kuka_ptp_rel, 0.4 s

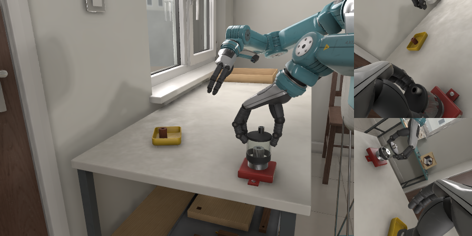R joints 61 53 -52 115 71 -49 -28, 541 -147 151, 42 9 -90, 26 94 21, 44, tips 15 17 124, 21 76 125, 4 77 125. L joints 85 51 -90 126 45 -62 54, 473 128 92, 0 0 -100, -87 50 0, 49, tips 13 -14 124, 21 -79 125, 5 -78 126. Torso joints 229. Base. Camera 659 758 350, 1 -95 -30, -100 1 -4

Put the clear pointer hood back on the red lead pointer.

R: GRIP(44.5)
L: PTP_REL {A1 -0.86, A2 -0.78, A3 -0.52, A4 -0.13, A5 -2.20, A6 -0.67, A7 0.68}
L: GRIP(34.0)
L: SET_thumb({thumb_x 1.4, thumb_y -0.2, thumb_z -0.1})
